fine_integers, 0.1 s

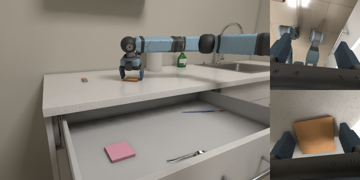R 434 -874 163, -24 -25 -94, -72 69 0, 94. L 550 -86 225, 0 0 -100, 0 -100 0, 94. Camera 827 -63 340, -43 -86 -27, -89 45 0
43400,-87385,16336,11079,-25866,1945,9400,54959,-8641,22519,31414,5,-1,9400

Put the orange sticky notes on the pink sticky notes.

43438,-87293,16336,11085,-25865,1944,7100,54962,-8648,22514,31416,4,-2,9400
